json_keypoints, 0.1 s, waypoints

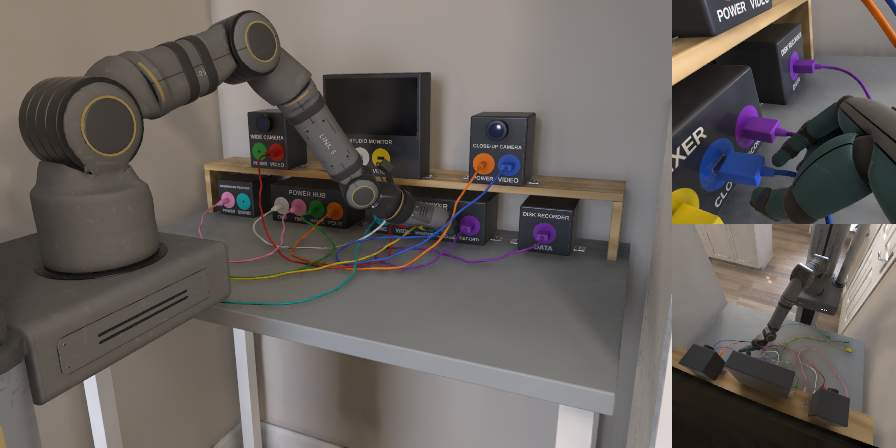R 653 -228 39, 78 4 -62, 2 -100 -4, 12, tips 13 21 104, 13 56 106, 6 36 62. Base. Camera -371 -559 363, 84 46 -28, 48 -88 -3
{"arm": {"points": [558.8, -232.8, 113.9, 652.4, -211.5, 40.0, 653.1, -244.0, 38.8], "thumb": [13.0, 21.2, 104.3], "index": [13.0, 56.1, 105.6], "middle": [5.7, 36.5, 62.0]}, "base": [0.0, 0.0, 0.000]}

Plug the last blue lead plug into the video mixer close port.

{"arm": {"points": [563.1, -229.6, 116.9, 656.8, -213.5, 42.9, 657.3, -235.8, 42.0], "thumb": [13.0, 27.4, 104.3], "index": [14.0, 46.4, 105.7], "middle": [5.7, 36.6, 61.5]}, "base": [0.0, -0.1, 0.000]}
